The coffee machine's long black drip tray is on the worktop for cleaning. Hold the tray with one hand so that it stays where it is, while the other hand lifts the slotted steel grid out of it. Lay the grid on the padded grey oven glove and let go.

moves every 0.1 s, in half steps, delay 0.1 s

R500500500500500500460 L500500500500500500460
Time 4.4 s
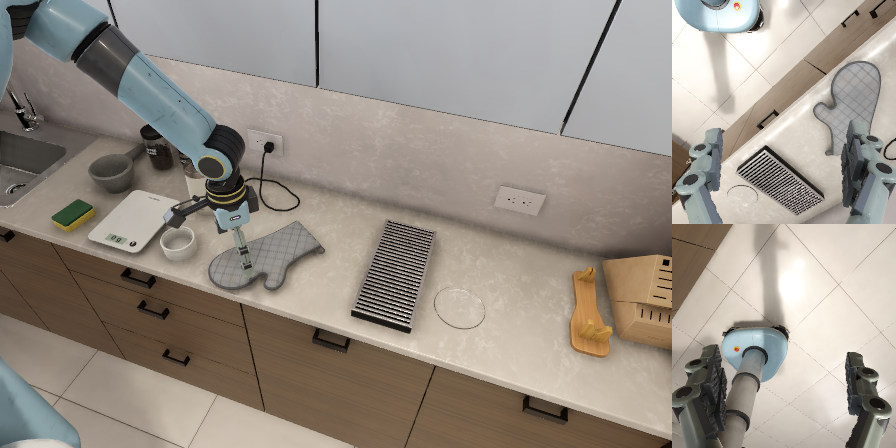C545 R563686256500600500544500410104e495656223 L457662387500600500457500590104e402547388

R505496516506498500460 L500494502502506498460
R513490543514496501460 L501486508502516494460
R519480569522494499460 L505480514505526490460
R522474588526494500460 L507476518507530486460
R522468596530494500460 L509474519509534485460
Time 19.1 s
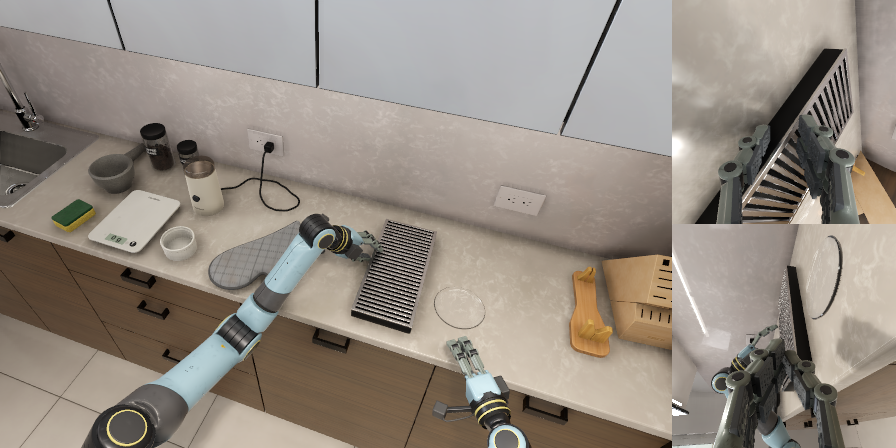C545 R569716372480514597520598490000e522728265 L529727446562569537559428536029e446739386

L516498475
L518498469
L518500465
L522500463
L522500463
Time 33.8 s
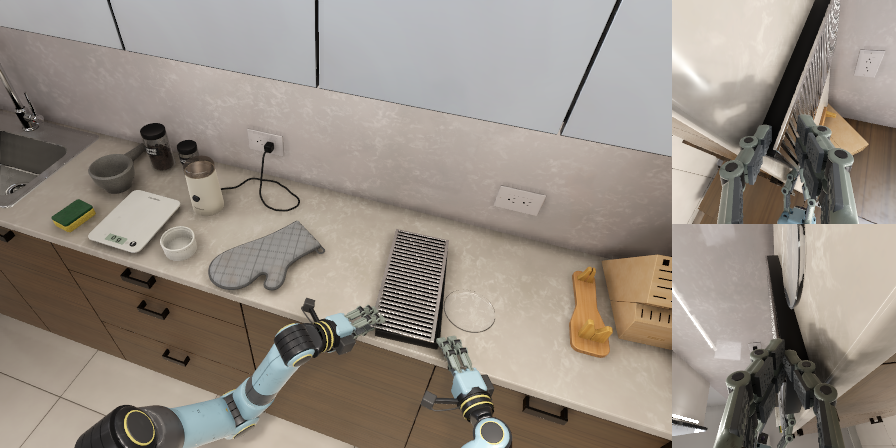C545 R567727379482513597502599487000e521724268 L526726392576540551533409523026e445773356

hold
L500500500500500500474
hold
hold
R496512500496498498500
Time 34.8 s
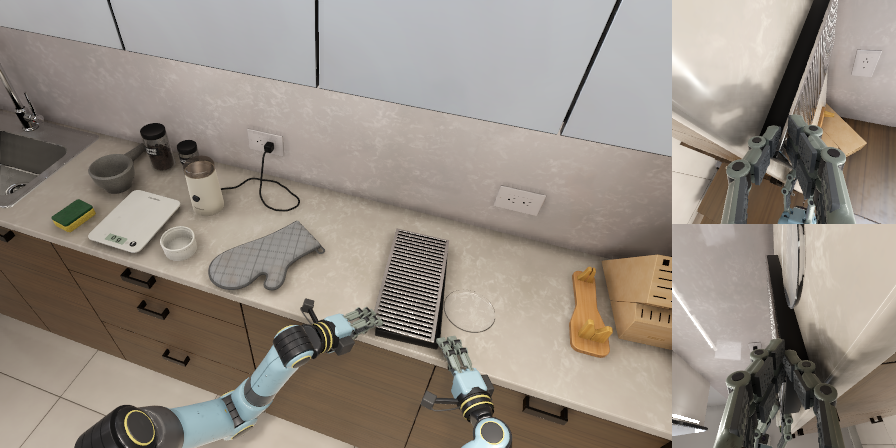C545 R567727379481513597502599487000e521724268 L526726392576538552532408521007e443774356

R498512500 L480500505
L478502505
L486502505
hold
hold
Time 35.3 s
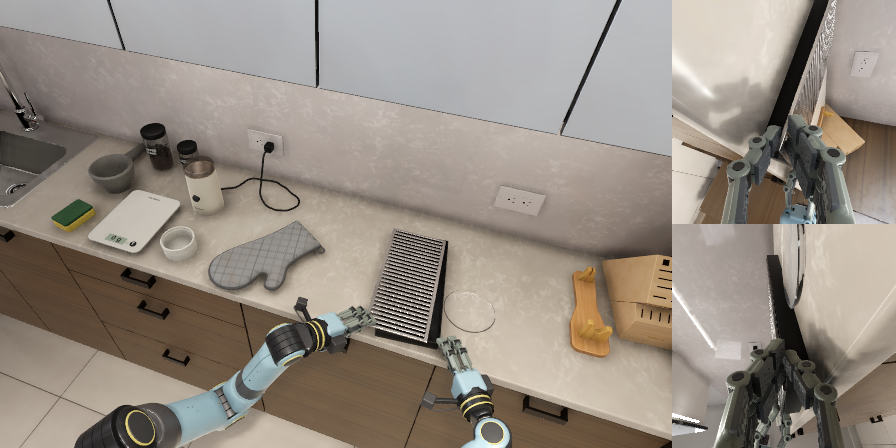C545 R567727379481513597502599487000e521724268 L522726393577538551532408520007e438773361

hold
L500502502496496504519
hold
L500500500
hold
hold
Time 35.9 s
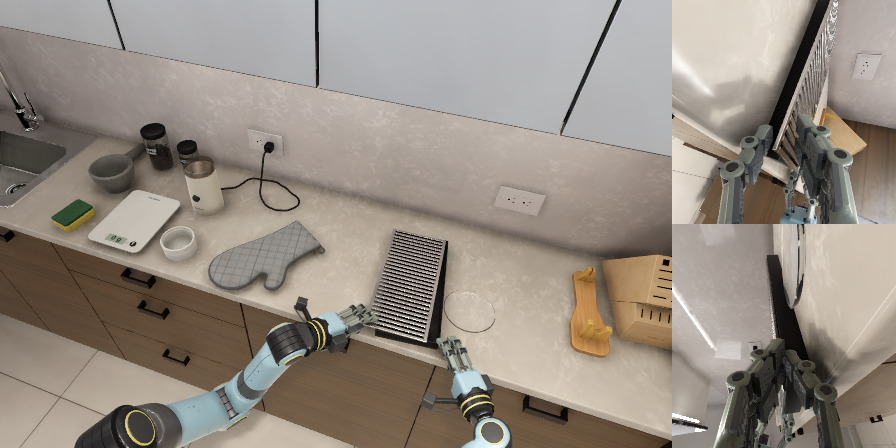C545 R567727379481513597502599487000e521724268 L522726393576540552533408522027e440773361

L502504500
L506506500
L510506499
L514502497
L510498497
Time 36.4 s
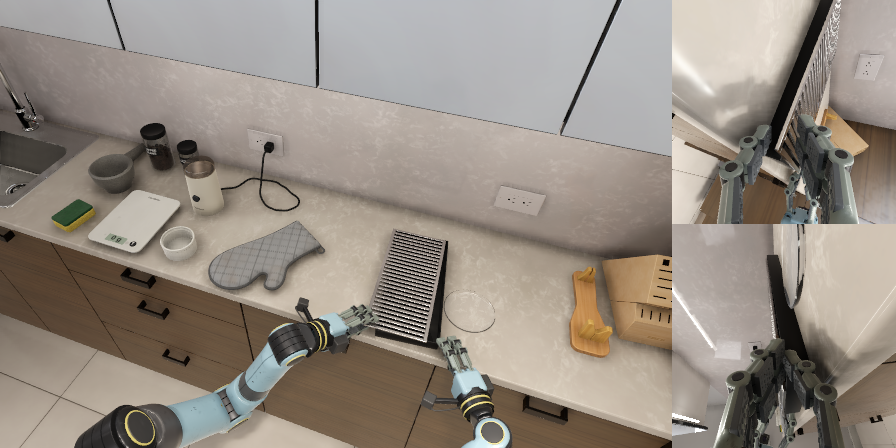C545 R567727379481513597502599487000e521724268 L523727392575541552534409523027e442773358

L504494500
hold
hold
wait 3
L502502500
hold
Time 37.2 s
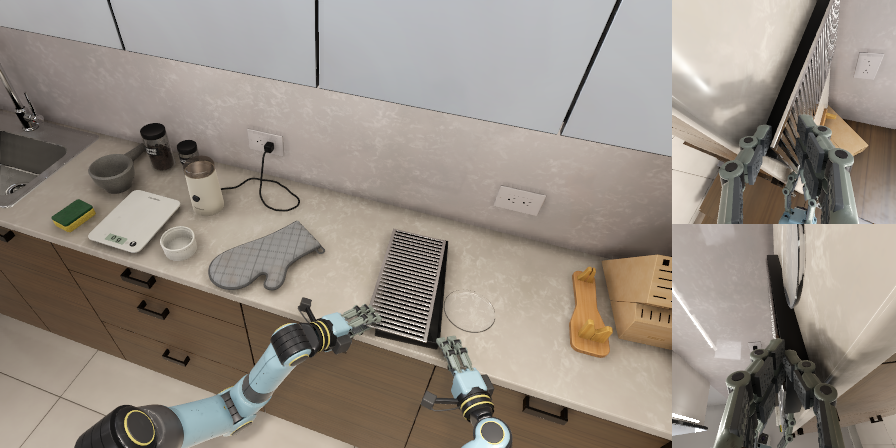C545 R567727379481513597502599487000e521724268 L524726392575541552534409523027e443773358

hold
hold
L500500500500500500474
hold
hold
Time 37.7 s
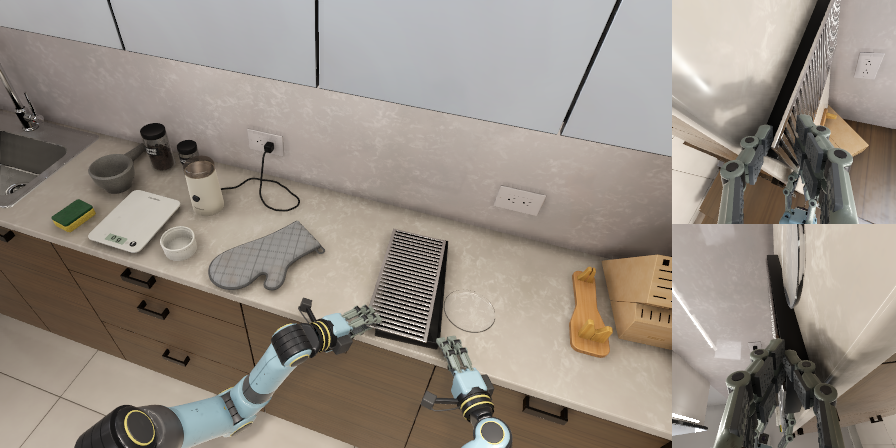C545 R567727379481513597502599487000e521724268 L524727392575541552534409523014e443773358

hold
hold
hold
L500496500498500498500
L500486500503500492500
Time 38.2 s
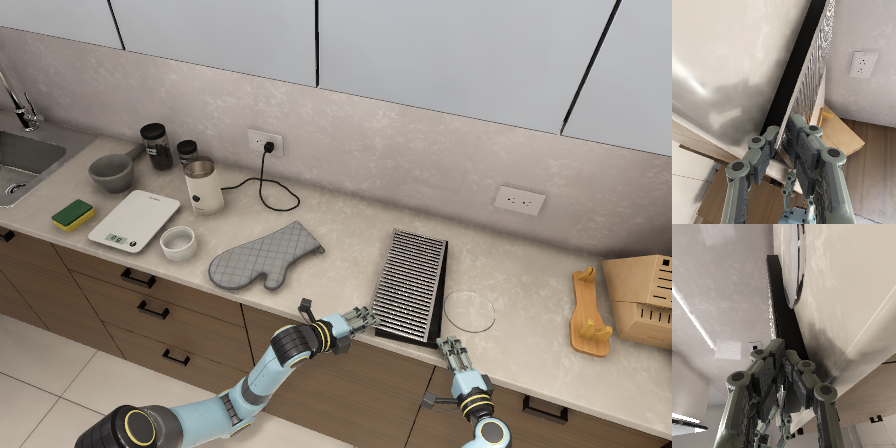C545 R567727379481513597502599487000e521724268 L524726392577536553531407519007e442774357

L500470500507500484500
L500454500514500475500
L500446500518500469500
L498442500520500467500
L500444500522500469500
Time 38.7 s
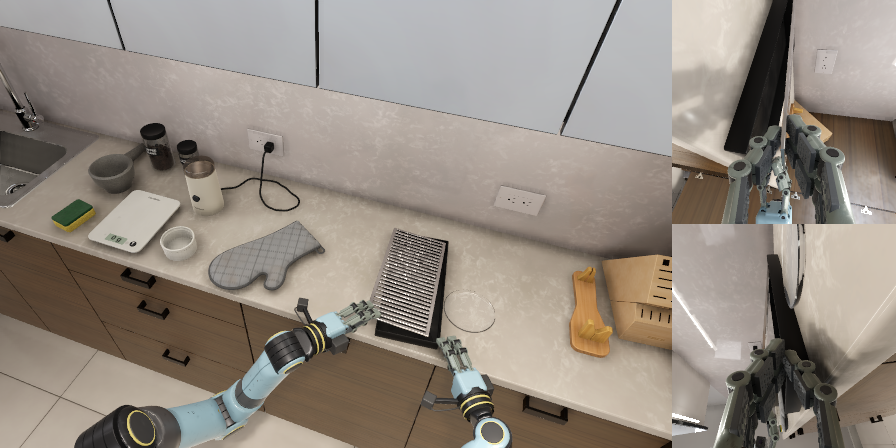C545 R567727379481513597502599487000e521724268 L524715392582512556510401507005e437776356

L500450502522500469500
L500460502518498471500
L498468500516500475500
L500482498511500485500
hold
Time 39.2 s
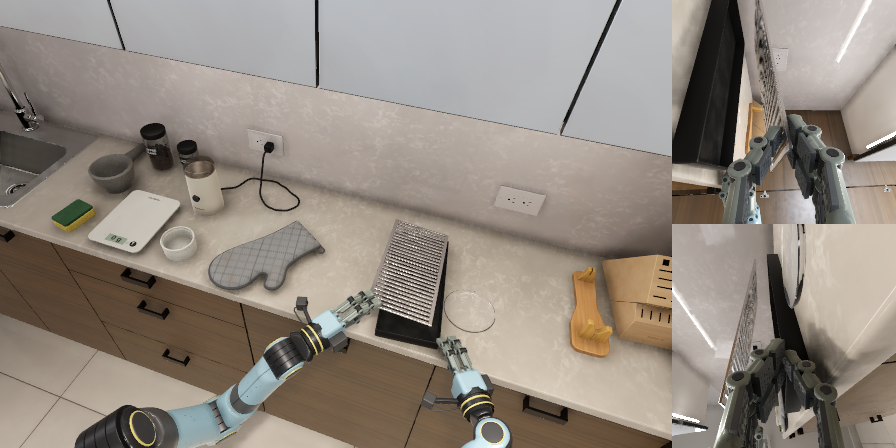C545 R567727379481513597502599487000e521724268 L524706392582488556490401494005e433779355

L500496500504500496500
hold
hold
R504498496 L482500505
R511486491 L463498512
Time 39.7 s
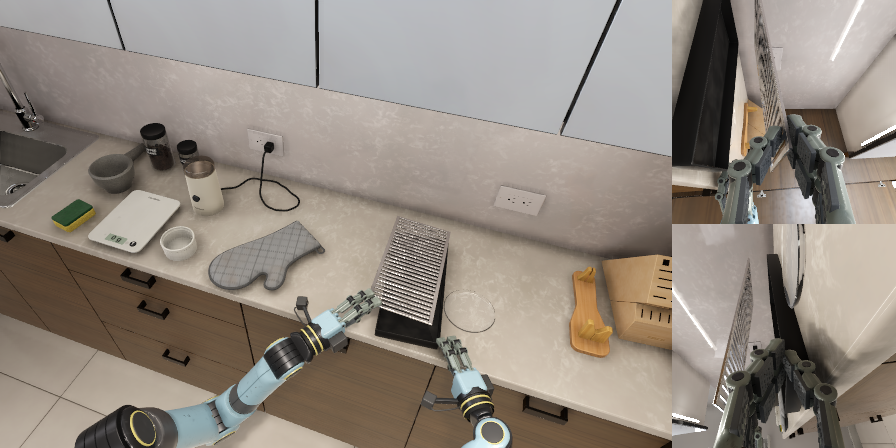C545 R567727379481513597502599487000e521724268 L523706392582487556489401493005e431779356

R520468473 L445496518
R525454454 L439494518502502496500
R533452430 L437496518
R536452418 L441496518504502498500
R532460418 L449494515
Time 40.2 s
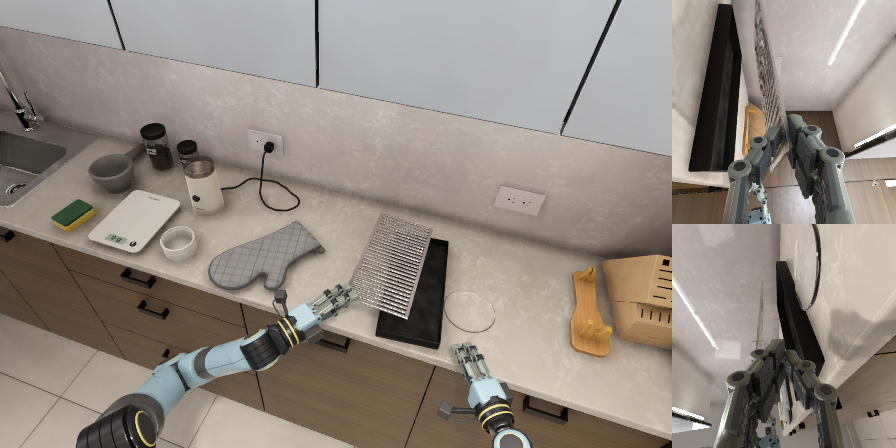C545 R574717367481515597503599486000e524729262 L509706397583488554489401494005e399760382

R525468429 L459494511504500498500
R515482455 L476496506
R507492478
hold
L500496500504500496500
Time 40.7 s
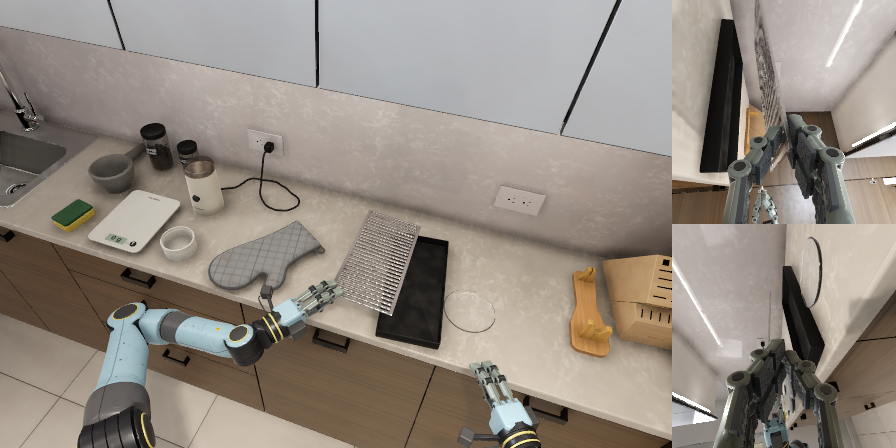C545 R577713357481514597503599486000e527732258 L504706398584488554490401494005e384736392

hold
hold
L498498500502500496500
R498496500
R498490498e498492500 Le498506494
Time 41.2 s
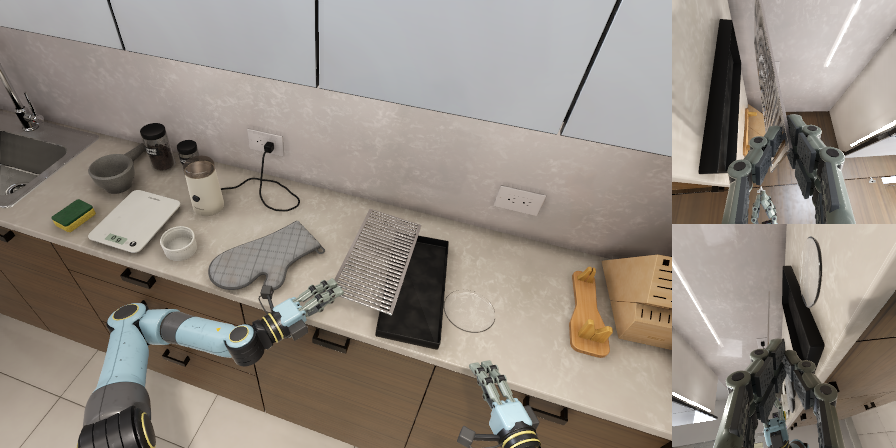C545 R577713357481514597503599486000e527732258 L504706399583486553488401493005e383736392

R498484498e498486498 L500498500
R500482498e498480498 Le503518484
R500480500e498476498 Le501518482
R500476500e496470498 Le499518478
R498470498e496464496 L498498498e500520472
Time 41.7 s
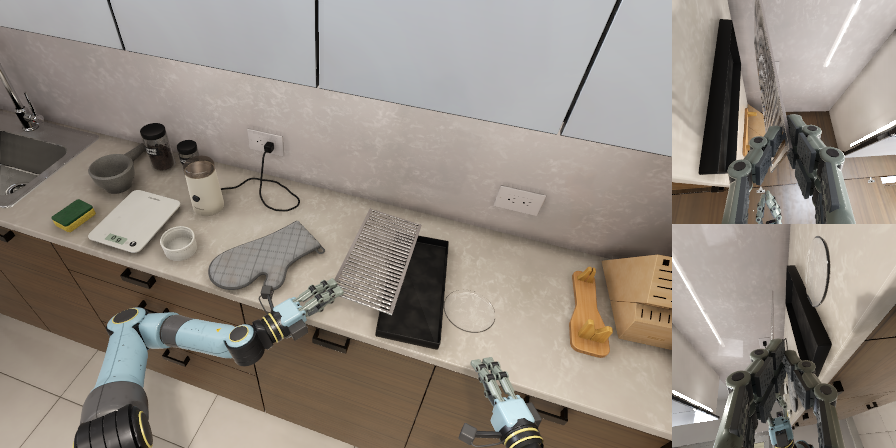C545 R577708357481514597503599486000e527726258 L504706399583486553488401493005e383739389

R498470498e496460496 L498500498e498520468
R500468498e496454496 Le498520464
R500464498e496450496 Le499518460
R498458498e494446496 Le499514458
R498462498e496450496 Le499508462
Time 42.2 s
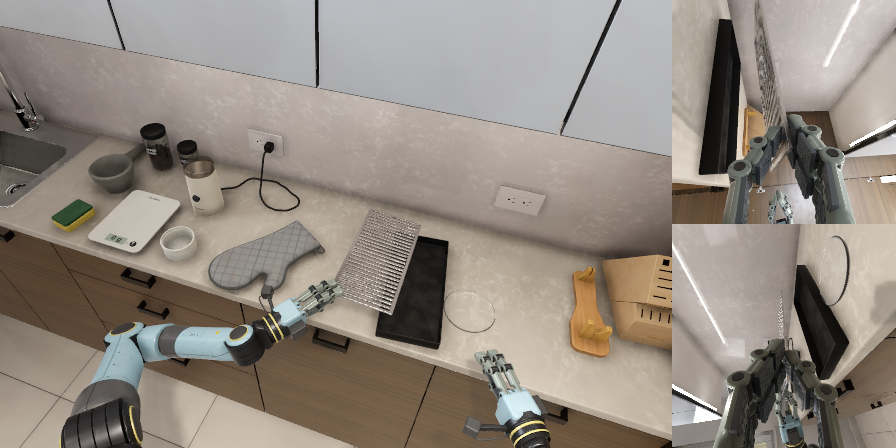C545 R577699357481514597503599486000e526715257 L504706399583486553488401492005e383742381

R500462500e494446496 Le497506456
R498454498e492442495 L500494498e497502454
R496454498e492432493 Le494498443
Re494458496 Le496498464
Re494478498 Le498496474
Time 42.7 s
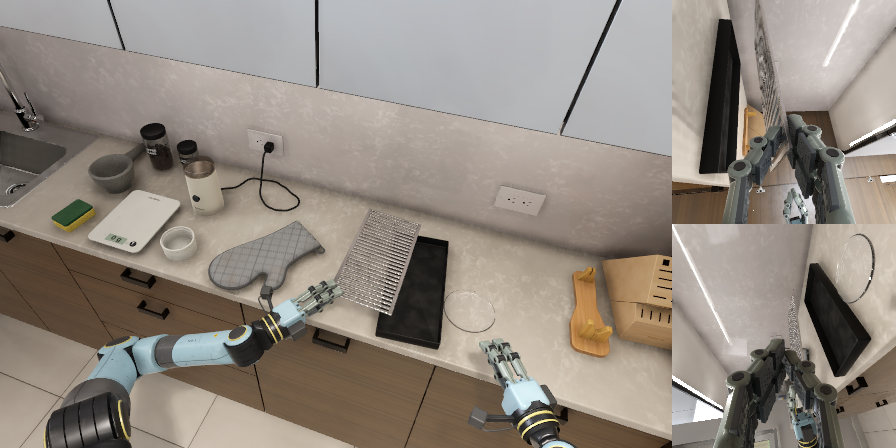C545 R577690357480515597503599486000e526702256 L504707399583486554488401493005e382743374

R498498498e490490495 Le498494476
R496494496502502498500e490488495 Le498494474
Re490488495 Le498496472
R498478498e488460495 Le495492454
Re492462495 Le497492460
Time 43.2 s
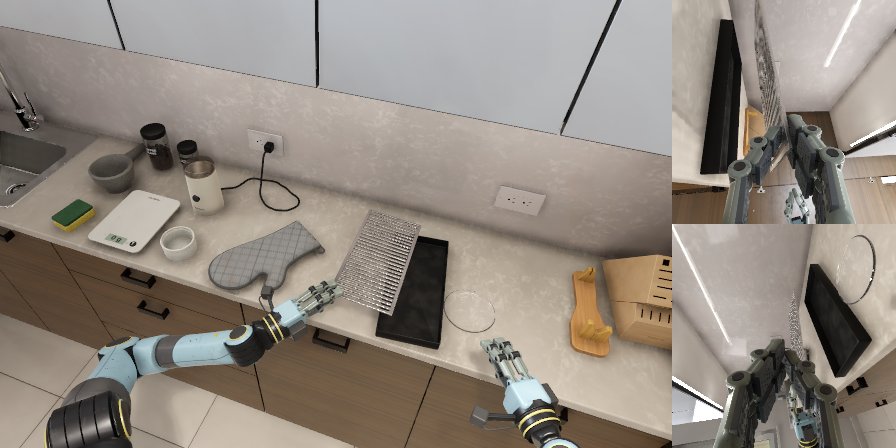C545 R577689357480514597503599486000e526700256 L504706399583486553488401492005e382743372

Re494478498 Le498496472
Re490492495 Le498494474
Re490490495 Le498494474
Re490488495 Le498494472
Re490490495 Le498494472
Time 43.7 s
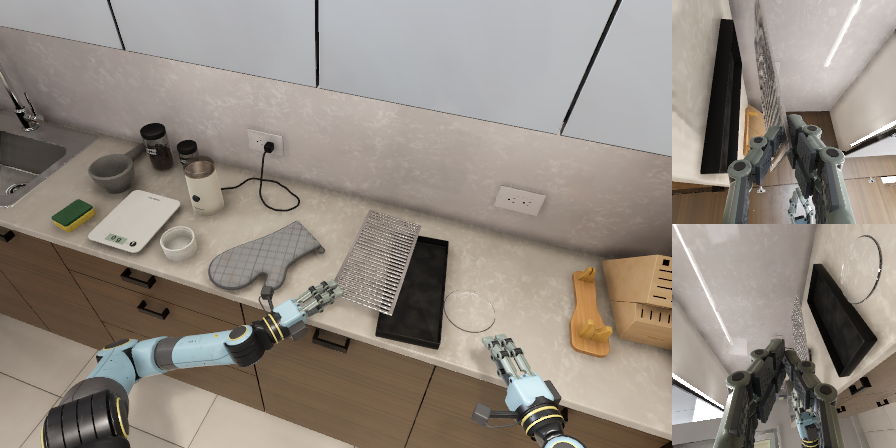C545 R577688357480514597503599486000e526699256 L504707399583486553488401493005e382743372

Re490490495 Le498494472
Re490490495 Le498494472
Re490490495 Le498494472
Re490490495 Le498494472
Re490490495 Le498494472
Re490490495 Le498494472
Re490490495 Le498494472
Re490490495 Le498494472
Re490490495 Le498494472
Re490490495 Le498494472
Re490490495 Le498494472
R498498498500500500500 L498498498
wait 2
R500496500 L500496500
R500492500e500490500 L500498500e500500494
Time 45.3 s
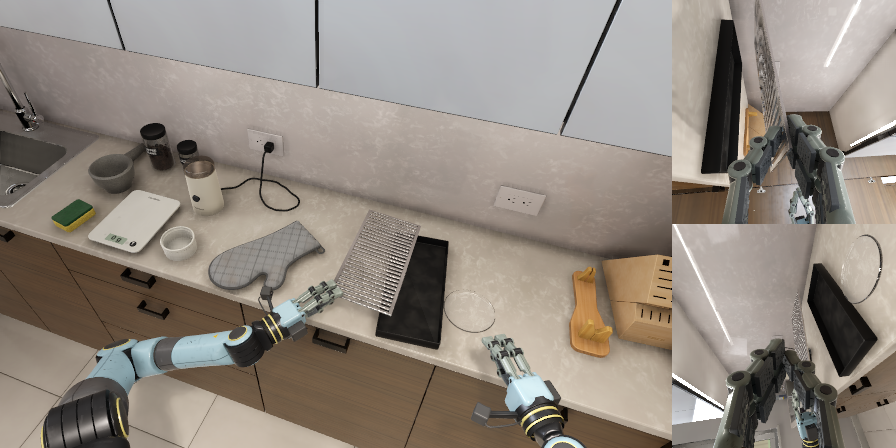C545 R577688357480514597503599486000e526699256 L504707399583486554488401493005e381743372

R498484498e498482500 Le501500486
R498478498e498474498 Le499500480
R498474498e498468498 Le502500476
R500474498e496460498 L500500498e500496470
R498466498e496452496 Le500492464
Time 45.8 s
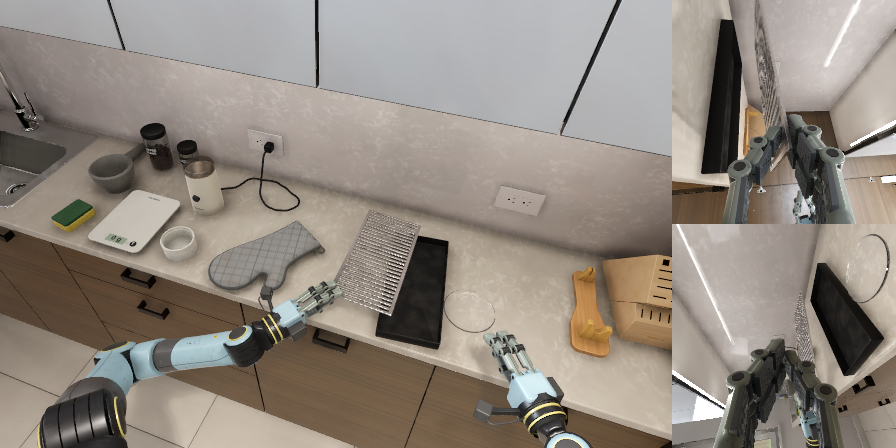C545 R577683357480514597503599486000e526692256 L504707399583486553488401493005e381742368

R498466498e496448496 Le501492462
R498462500e496442498 Le499488462
R498464500e496444498 Le498486466
R498480498e496468498 Le500488476
Re494486498 Le499486478
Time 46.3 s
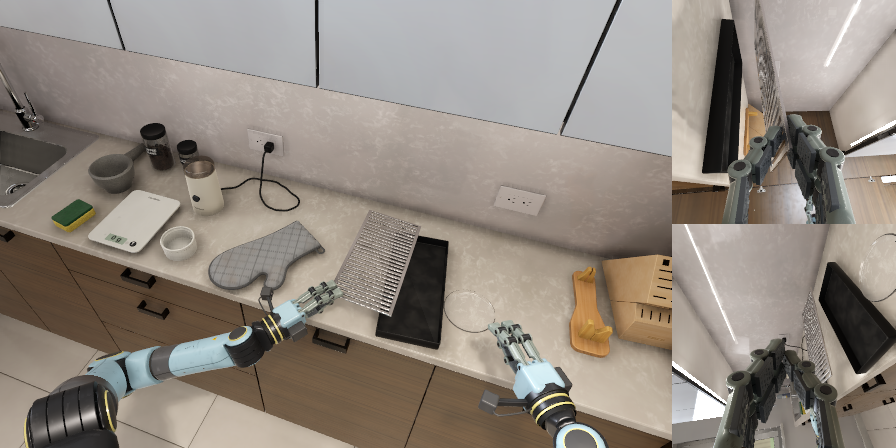C545 R577675357479515597503599486000e526681255 L504707399583486554488401493005e381741364

Re494494498 Le500488476
Re494494498 Le500488474
Re494494498 Le500488474
Re494494498 Le500488474
Re494494498 Le500488474
Re494494498 Le500488474
Re494494498 Le500488474
Re494494498 Le500488474
Re494494498 Le500488474
Re496506498 L500498498e501494484
Re494494498 Le500488474
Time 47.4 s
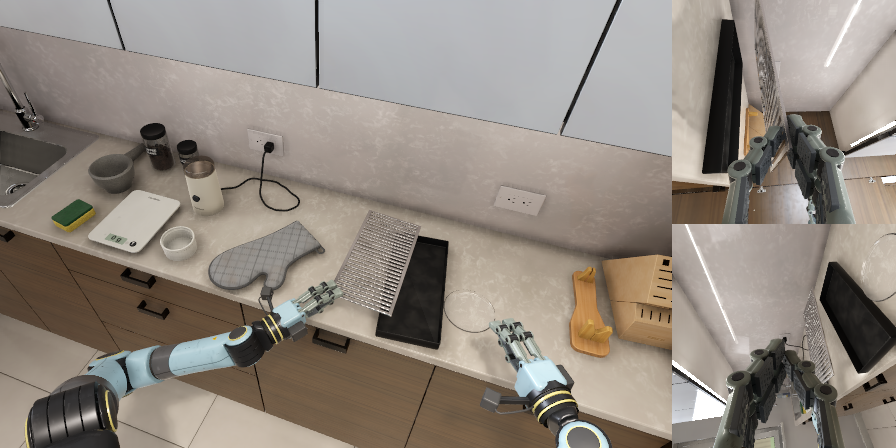C545 R577675357480515597503599486000e526681255 L504707399583486553488401493005e381741363

Re494490498 L500496498e499490478
hold
hold
hold
R500494500
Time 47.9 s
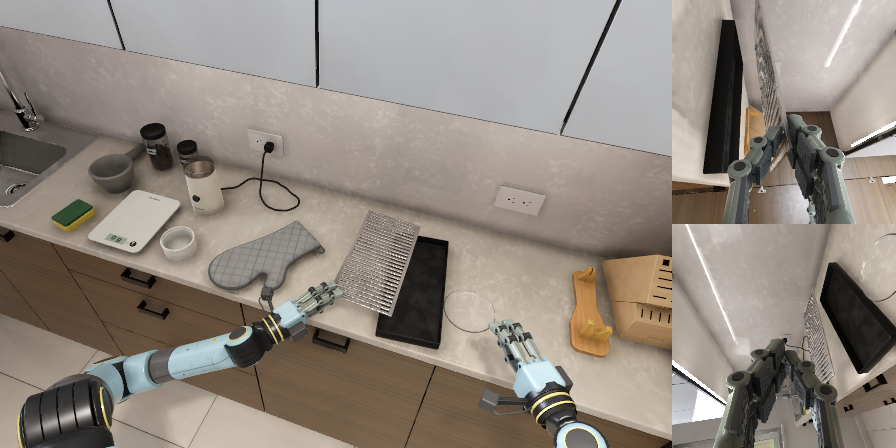C545 R577675357480514597503599486000e525681255 L504707399583486554488401493005e381740360

R498486498e500488500 L498488498e500492500
R496478498e498476498 L498478498e500484498
R498468498e498460498 L500466498e502474496
R498460498e496442498 L500458498e504470494
R498452498e498430498 L500452498e504464496
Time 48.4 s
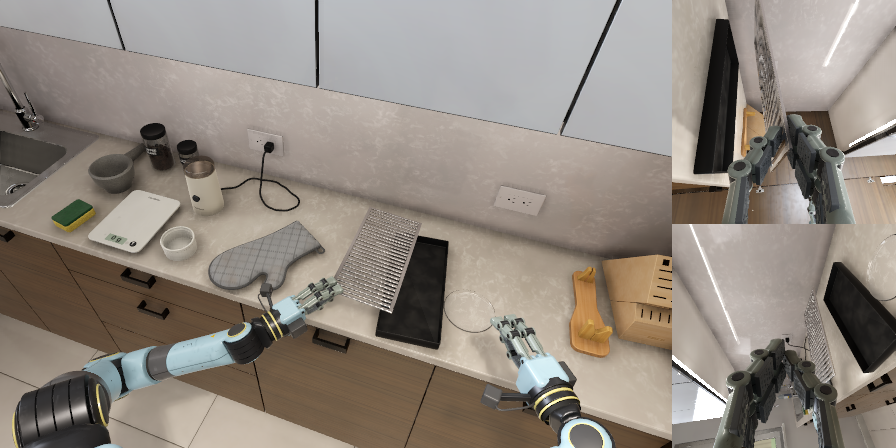C545 R577669357480514597503599486000e525673255 L504702399583486553488401493005e381735361

R498448498e496424498 L500446498e504460498
R498448498e496426496 L500446500504500496500e504460498
R498452498500500498500e496432498 L500450498e504462494
R496452496e496442498 L500458498e503466490
R494448496500500498500e496448498 L500458498e505464492
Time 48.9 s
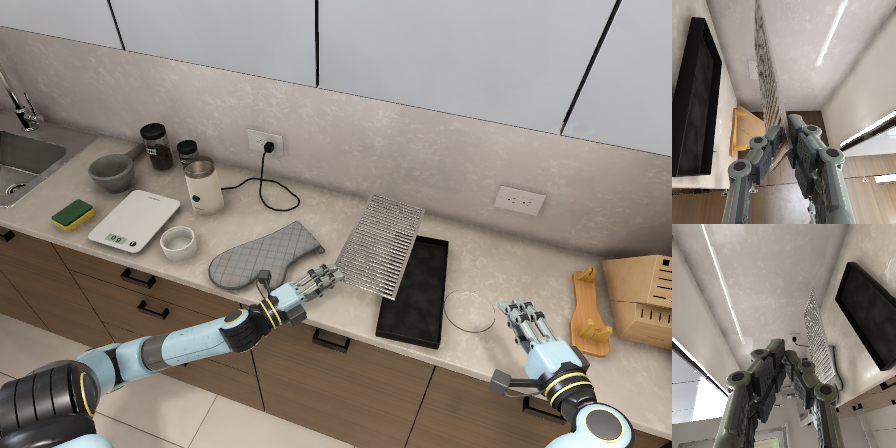C545 R577656357480514597504599486000e524655254 L504690399583486553488401492005e381725360

R496446496e496450498 L500458498e505464492
R496448498502500498500e496452498 L500456498e505464492
R496450498e496452498 L498458498e503464492
R496450498e496454498 L500458498e502462494
R496448498500500498500e496454498 L500458498e504462494
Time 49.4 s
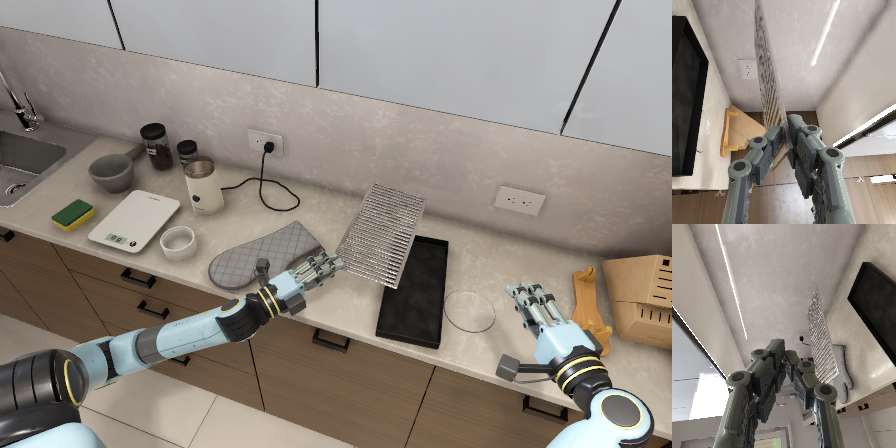C545 R576644356480513597505599487000e523643254 L504680399584486553488401492005e381716359

R496448498e496454498 L500456500e504462494
R496450498500500498500e496454498 L500456498e504462494
R496450498e496454498 L500456498e504462494
R496450498e498456498 L500456498e504462494
R496448498e498454498 L500454498e504460496
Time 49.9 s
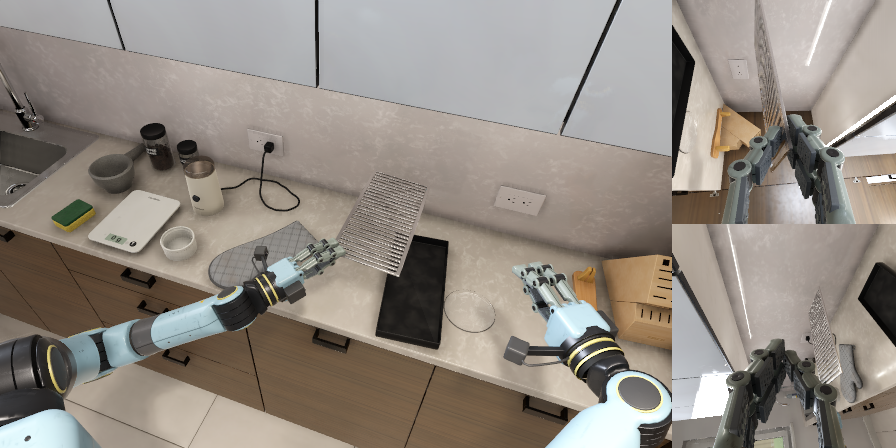C545 R575631356481514597506599487000e522632253 L504670399584486553488401492005e382706358

R496450498502500498500e498454498 L500456498e504460496
R496450498e498454498 L500454498e504460496
R496452498e498456498 L500456498e502460494
R498450496e498454498 L498454498e502458496
R498452496e498454498 L498456498e502460496
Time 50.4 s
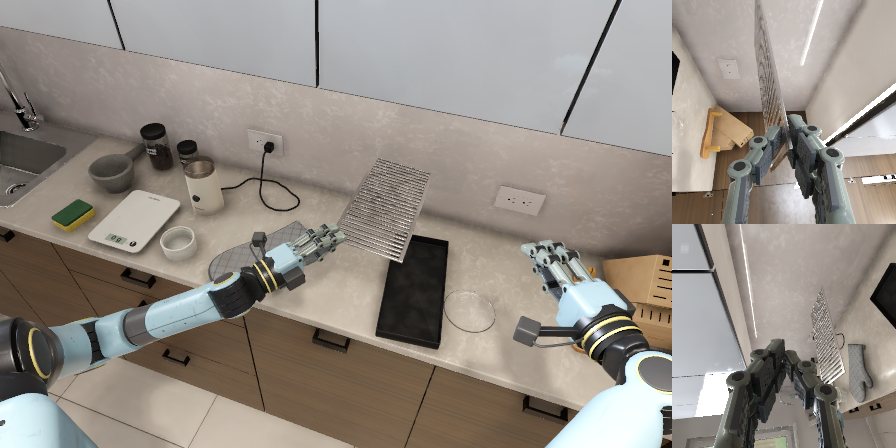C545 R574619356481513597507599488000e521620253 L504660399584486553488401492005e382695358

R498452498500500498500e498456500 L500456498e504460498
R496456498e498458500 L500456498e504462496
R496456498e498458500 L500456498e504462496
R498456498e498458500 L500458498e504462496
R498458498e500462500 L500462498e502462494
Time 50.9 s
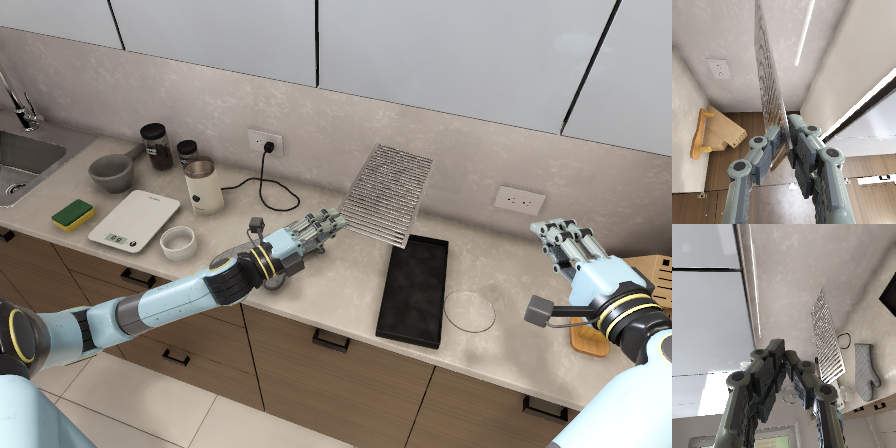C545 R574608355481513597508599488000e521609253 L504649399584486553488401492005e382686357

R498468498e500468500 L500468498e501464490
R498482498e500480500 L500480498e501476490
L500490498
hold
hold
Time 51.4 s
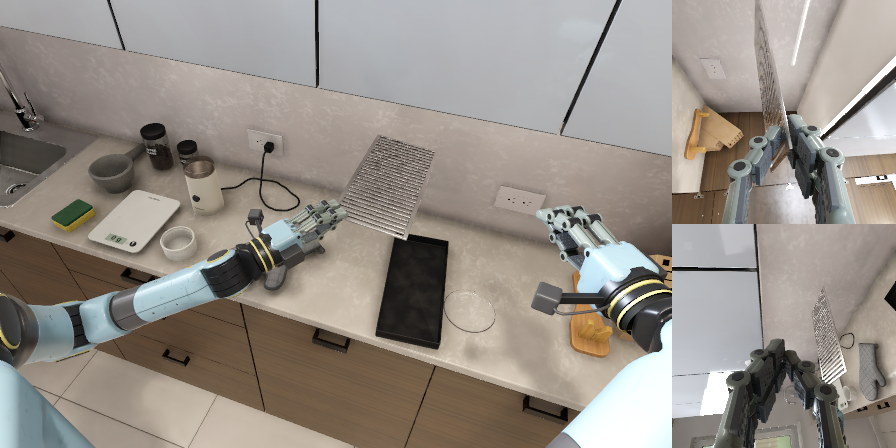C545 R574604355481513597508599488000e521605253 L504646399583486553488401492005e382681356

R498494500 L500492498502500498500
hold
L498494498
L488506503
L471524508
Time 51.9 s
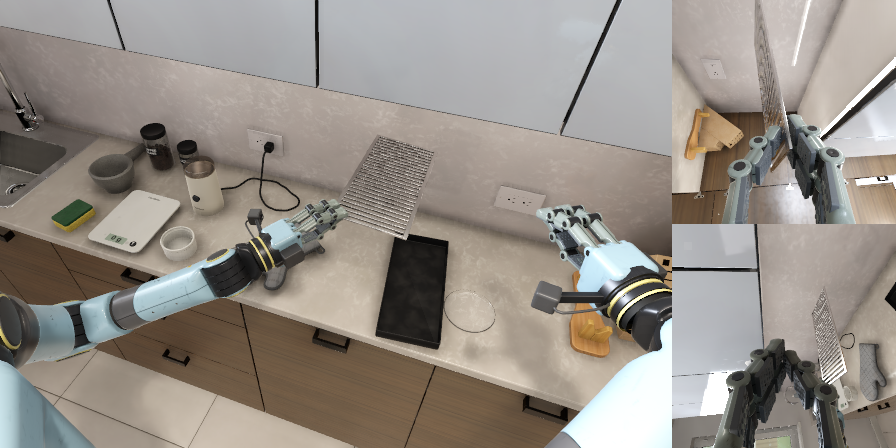C545 R574604355481513597508599488000e521605253 L503646399583486553488401493005e381680356

L453540513
L441548516502502498500
R498498498 L437550518
L437552518502502498500
L433556520502502498500
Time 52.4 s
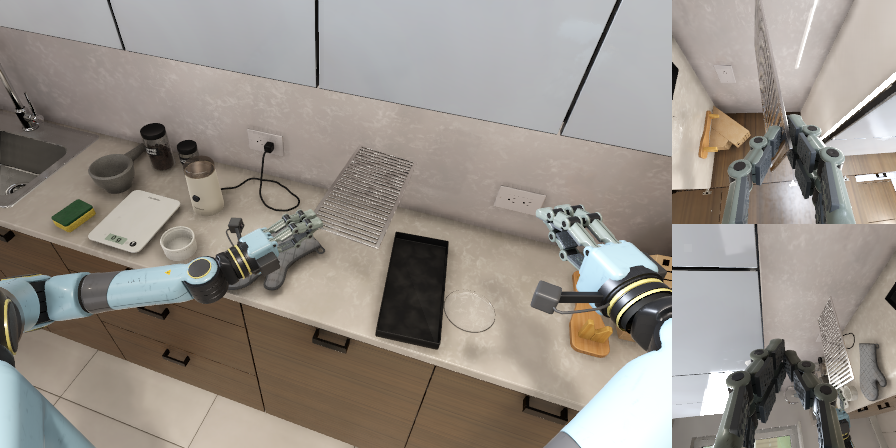C545 R574604355481513597508599488000e521605253 L489658403584486552488401492005e362666364

L426558521502504498500
L418562525502504500500
L414564526502504500500
L412564526502504498500
L412562526502506498500
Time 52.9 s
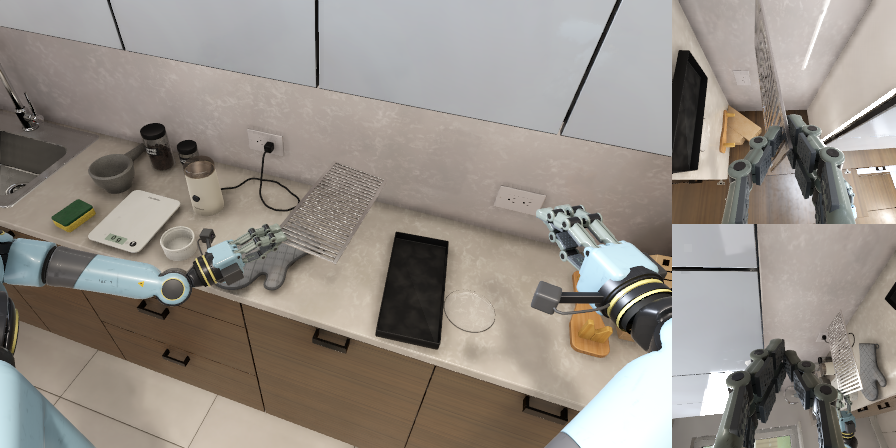C545 R574604355481513597508599488000e521605253 L470675409587486547488401493005e350645372

L410562526502506498500
L408560528500506498500
L406560528500506498500
L406558528502508498500
L404558530502508498500
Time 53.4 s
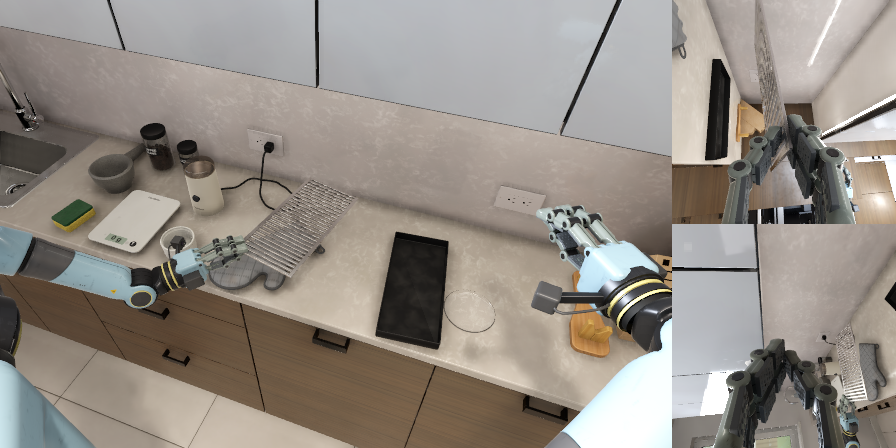C545 R574604355481513597508599488000e521605253 L447691415591487539488401495005e346640371

L402554530502508498500
L402554530502508498500
L404554528502510500500
L416560523500510504500
L437566518497508510500
